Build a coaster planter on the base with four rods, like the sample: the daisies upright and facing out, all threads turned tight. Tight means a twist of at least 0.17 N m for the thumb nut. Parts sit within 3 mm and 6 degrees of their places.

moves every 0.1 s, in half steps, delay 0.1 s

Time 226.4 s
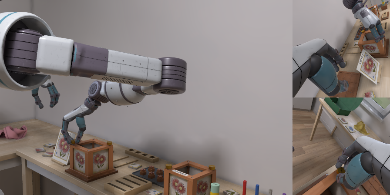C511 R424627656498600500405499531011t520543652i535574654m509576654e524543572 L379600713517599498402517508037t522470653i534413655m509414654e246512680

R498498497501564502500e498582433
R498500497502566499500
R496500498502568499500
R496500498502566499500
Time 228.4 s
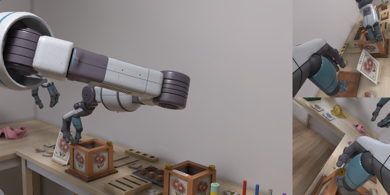C511 R423627655498600501419498558024t521537652i534580654m509581654e524554562 L379600713517599498402517508037t522470653i534413655m509414654e246512680

R502500503498434501500
R501500502497430500500t500499501e483490559
R500498503497422500500t500499501
R500498503497414500500e468500582
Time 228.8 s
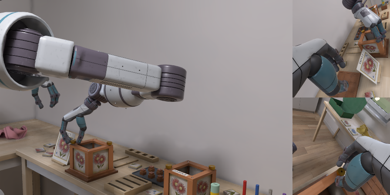C511 R423627656498600501401498511026t521535653i534581654m509582654e522550572 L379600712517599498402517508037t522470653i534413655m509414654e246512680

R498502501497404500500
R498500504499392498500e447498608
R498500504499388498500
R498500504498386497500e433486609
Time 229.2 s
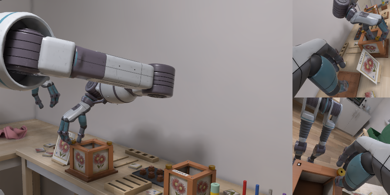C511 R423627656497600500419497442026t521535653i534581654m509582654e514550590 L379600713517599498402517508037t522470653i534413655m509414654e246512680

R498502501498386497500
R497500502499388496500e433476593
R497502500498420497500
R498498501499464496500
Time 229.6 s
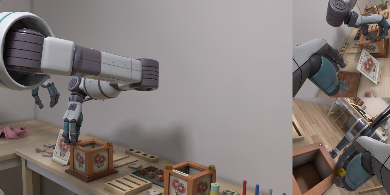C511 R423627657498600498485498401026t521535653i534581654m509582654e501548610 L379600713517599498402517508037t522470653i534413655m509414654e246512680

R503500500
hold
hold
hold
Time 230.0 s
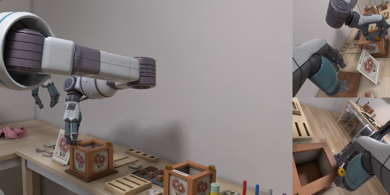C511 R423627657500600498493498400026t521535653i534581654m509582654e498546614 L379600712517599498402517508037t522470653i534413655m509414654e246512680

R498500501t500503500i499499500m500498500
R498500504t500505500i499496500m500496500
Rt500505500i500492500
R500500500500502500500t500505500i500497500m500496500
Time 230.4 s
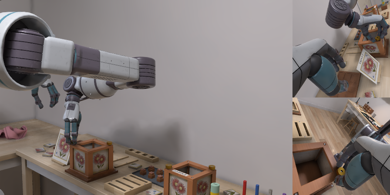C511 R423627657500600497493497400021t521538653i533579654m509580654e498546614 L378600713517599498402517508037t522470653i534413655m509414654e246512680

R502500499500522500500t500505500i500502500m500501500
R503500500500548500500t501505498i499498499m500498499
R504500499500576500500t502518493i499490497m499491496e542512444
R505502496501598502500t504529488i498483495m499484493
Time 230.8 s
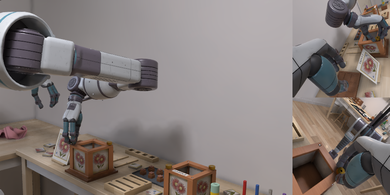C511 R423627657500600497469497405016t521541653i533578654m509579654e500548611 L378600713517599498402517508037t522470653i534413655m509414654e246512680

R503500495501608502500t505532486i497483494m499484493e565512405
R502500493501610502500t505531487m499486494
R502498496501610502500e561504391
R501500494502608503500
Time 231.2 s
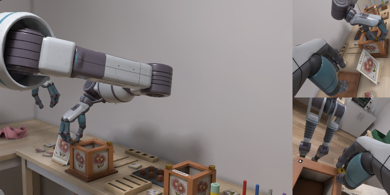C511 R423628657500600498411499454012t520543652i533575654m508575653e512550594 L379600713517599498402517508037t522470653i534413655m509414654e246512680

R499500496502596503500e546490403
R499500496502584503500e537472427
R499500496501578502500
R498500497501572502500
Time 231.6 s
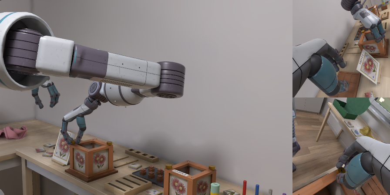C511 R424628656499600499401499513011t520543652i533576654m508575653e522547575 L379600712517599498402517508037t522470653i534413655m509414654e246512680

R498500497503568500500e513522442
R498500497503566500500e502564435
R496500498503566500500e495582438
R496500498503568500500
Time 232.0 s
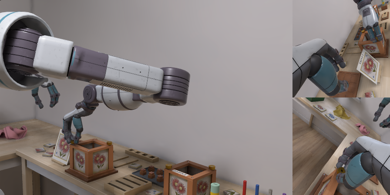C511 R423628655499600500424499565011t520543652i533576654m508575653e524551563 L379600713517599498402517508037t522470653i534413655m509414654e246512680

R496500498503568500500
R497500500503548500500
R497498500502522499500
hold
